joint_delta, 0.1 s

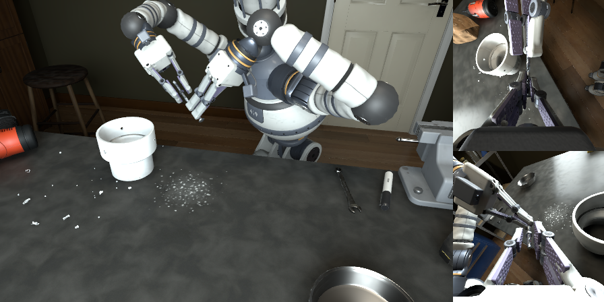R joints 152 14 68 75 -3 -50 151, 431 142 166, -10 86 -50, 87 -16 -46, 20. L joints 154 66 91 113 -67 -79 -23, 419 205 141, 47 -40 -79, -88 -31 -36, 5. Torso joints 368. Camera 738 812 460, -46 -70 -54, -84 55 0

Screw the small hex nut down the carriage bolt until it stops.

R455519574507396499250500 L499500500500500501500495
